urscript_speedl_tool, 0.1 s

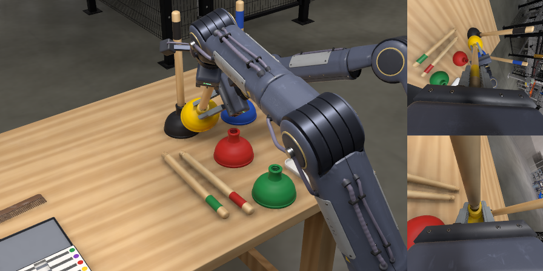R -28 741 1228, -85 52 9, -35 -68 64, 28. L -2 544 1045, -5 73 68, 16 -67 73, 21. Camera 869, -2 56 83, 100 3 0

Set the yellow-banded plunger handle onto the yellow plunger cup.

speedl(in_tool([0.000, 0.000, 0.000, 0.00, 0.00, 0.00]), a=5) # right
rq_move(194) # right
speedl(in_tool([-0.001, 0.004, 0.010, 0.05, 0.00, 0.84]), a=5) # left
rq_move(228) # left
